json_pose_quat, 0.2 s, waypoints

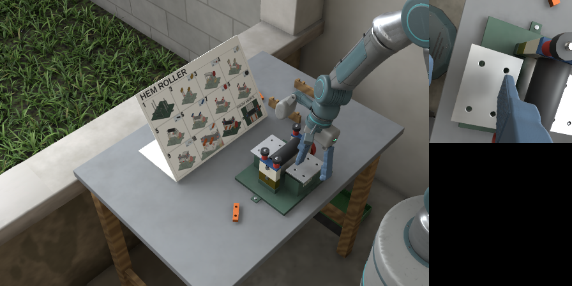R 441 55 128, 8 24 -97, 99 10 10, 72. Base. Camera -177 817 1189, 56 -42 -72, -62 -78 -3
{"arm": {"position": [0.441, 0.055, 0.128], "rotation": [0.050, -0.661, -0.740, -0.115], "gripper": 0.072}, "base": [0.000, 0.000, 0.000]}

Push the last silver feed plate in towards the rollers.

{"arm": {"position": [0.404, 0.047, 0.129], "rotation": [0.022, -0.669, -0.742, -0.049], "gripper": 0.032}}
